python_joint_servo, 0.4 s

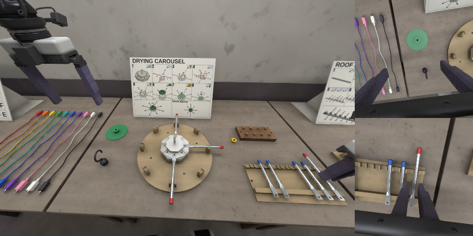R joints 97 109 -95 118 -91 93 -164, 266 -514 821, 0 0 -100, -13 -99 0, 19. L joints 123 45 -104 83 -69 102 -150, 492 289 1008, 0 0 -100, -11 -99 0, 128. Torso joints 250. Base. Camera 152 -6 1224, 73 -6 -68, -8 -100 0
right.servo_j([1.701, 1.911, -1.650, 2.065, -1.590, 1.628, -2.860])
right.gripper.move(0.019)
left.servo_j([2.144, 0.792, -1.823, 1.441, -1.196, 1.785, -2.616])
left.gripper.move(0.128)
torso.move(0.250)
base.move(0.000, 0.000, 0.000)

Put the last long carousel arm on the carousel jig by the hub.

right.servo_j([1.676, 1.906, -1.686, 2.058, -1.609, 1.572, -2.866])
